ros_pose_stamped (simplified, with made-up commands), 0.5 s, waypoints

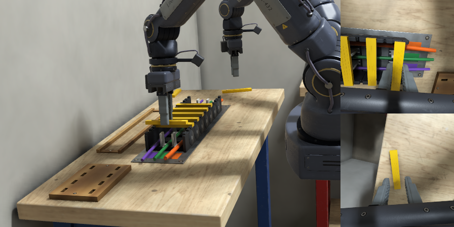R 402 -479 72, 0 1 -100, -31 95 1, 29. L 454 164 81, 0 11 -99, 2 99 11, 17. Base. Camera 42 1360 421, 31 -92 -25, -95 -30 -8
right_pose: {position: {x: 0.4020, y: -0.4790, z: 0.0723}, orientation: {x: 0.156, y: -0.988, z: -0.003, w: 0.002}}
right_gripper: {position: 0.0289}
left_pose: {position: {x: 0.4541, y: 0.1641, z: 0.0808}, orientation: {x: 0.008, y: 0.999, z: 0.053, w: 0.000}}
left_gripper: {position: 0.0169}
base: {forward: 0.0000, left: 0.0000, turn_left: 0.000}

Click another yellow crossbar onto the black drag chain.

right_pose: {position: {x: 0.4017, y: -0.4834, z: 0.0562}, orientation: {x: 0.156, y: -0.988, z: 0.000, w: 0.001}}
left_pose: {position: {x: 0.4543, y: 0.1645, z: 0.0803}, orientation: {x: 0.009, y: 0.999, z: 0.053, w: 0.000}}
left_gripper: {position: 0.0000}
base: {forward: -0.0002, left: 0.0002, turn_left: 0.000}
